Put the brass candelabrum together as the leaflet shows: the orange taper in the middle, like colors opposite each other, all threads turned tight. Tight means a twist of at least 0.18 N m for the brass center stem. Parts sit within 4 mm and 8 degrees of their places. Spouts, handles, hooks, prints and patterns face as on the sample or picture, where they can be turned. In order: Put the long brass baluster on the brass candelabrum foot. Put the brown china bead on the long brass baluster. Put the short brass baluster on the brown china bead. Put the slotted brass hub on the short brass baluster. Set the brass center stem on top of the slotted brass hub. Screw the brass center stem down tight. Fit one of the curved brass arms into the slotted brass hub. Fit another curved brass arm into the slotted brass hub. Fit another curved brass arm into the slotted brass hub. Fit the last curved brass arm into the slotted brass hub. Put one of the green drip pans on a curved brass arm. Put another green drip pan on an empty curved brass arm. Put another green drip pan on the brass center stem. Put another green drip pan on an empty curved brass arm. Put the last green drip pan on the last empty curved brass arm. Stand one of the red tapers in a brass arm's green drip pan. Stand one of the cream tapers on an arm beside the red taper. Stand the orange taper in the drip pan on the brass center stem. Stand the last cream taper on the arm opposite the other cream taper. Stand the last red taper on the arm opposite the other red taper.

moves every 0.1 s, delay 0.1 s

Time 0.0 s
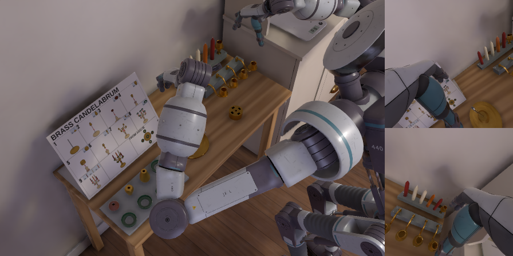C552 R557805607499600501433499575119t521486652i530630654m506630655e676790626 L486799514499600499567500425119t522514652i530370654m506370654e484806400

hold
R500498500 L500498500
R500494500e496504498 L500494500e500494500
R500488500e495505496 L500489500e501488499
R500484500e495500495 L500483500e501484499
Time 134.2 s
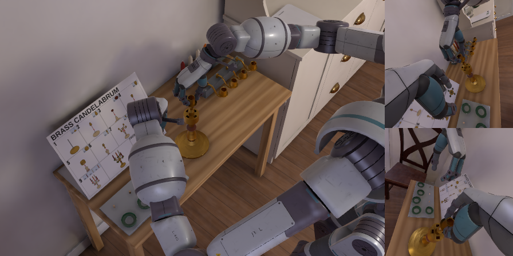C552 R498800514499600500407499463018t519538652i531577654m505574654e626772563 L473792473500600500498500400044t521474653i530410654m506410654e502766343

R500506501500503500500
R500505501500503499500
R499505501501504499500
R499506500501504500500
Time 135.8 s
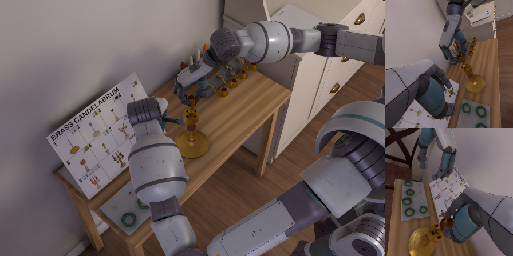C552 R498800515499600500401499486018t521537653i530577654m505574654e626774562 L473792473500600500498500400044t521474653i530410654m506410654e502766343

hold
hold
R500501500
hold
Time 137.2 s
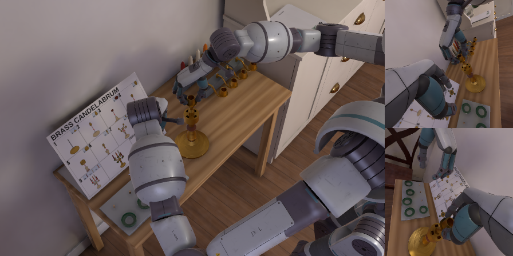C552 R498800515499600500401499485030t522531653i530583655m505580654e626774562 L473792473500600500498500400044t521474653i530410654m506410654e502766343

Rt499500500i500501500m501502500
hold
hold
hold
R500491500 Lt500499500m500499500
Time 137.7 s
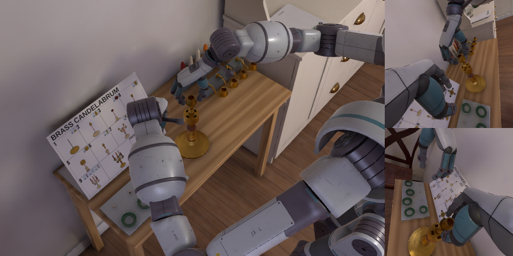C552 R498800515499600500401499485041t521528653i530588655m506589654e626774562 L473792473500600500498500400044t521474653i530410654m506410654e502766343

R501480501 Lt501495500i500502500m500500501
R506470506 Lt500499500i500501500
R513467512 Lt500498500i500501500m500501500
R521468521 Lt500502500i500499500
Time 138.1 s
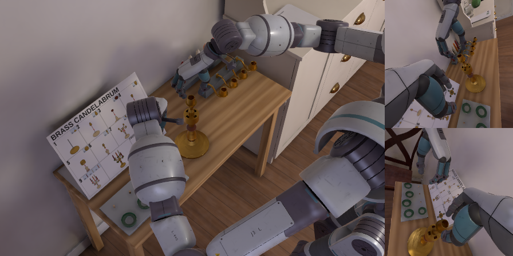C552 R499792516499600500401499485041t521528653i530588655m506589654e626771563 L472792473500600500498500400040t522471653i530411654m506410655e502766343

R529473529
R533478534
R535482535
R536486535e540486518
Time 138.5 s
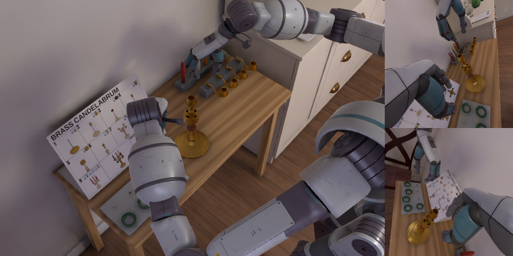C552 R513779529499600500401499485041t521528653i530588655m506589654e636765571 L473792473500600500498500400042t521473653i530411654m506410654e502766343

R536489535
R536490536
R536492536
R536494537
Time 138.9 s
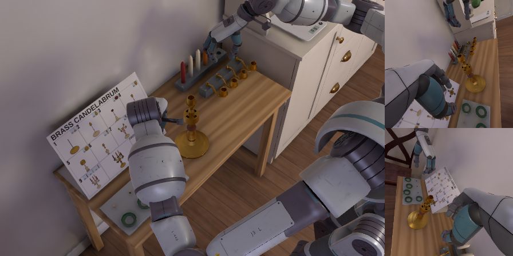C552 R529774544499600500401499485041t521528653i530588655m506589654e655760578 L473792473500600500498500400042t521473653i530411654m506410654e502766343

R536495537
R536495536
R536496536
R536497536
